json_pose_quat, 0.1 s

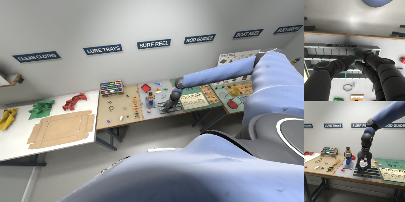R 558 -309 67, 13 4 -99, 5 100 5, 0, tips 0 -10 176, 15 10 178, -15 10 178. Head -15 56. Camera 125 -27 936, 54 -14 -83, -26 -97 0
{"arm": {"position": [0.558, -0.309, 0.067], "rotation": [0.064, 0.026, 0.997, 0.023], "gripper": 0.000, "thumb": [0.000, -0.010, 0.176], "index": [0.015, 0.010, 0.178], "middle": [-0.015, 0.010, 0.178]}, "head": [-0.263, 0.979]}

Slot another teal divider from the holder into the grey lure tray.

{"arm": {"position": [0.558, -0.309, 0.065], "rotation": [0.070, 0.024, 0.997, 0.024], "thumb": [0.000, -0.002, 0.172], "index": [0.015, 0.004, 0.175], "middle": [-0.015, 0.003, 0.175]}, "head": [-0.261, 0.979]}
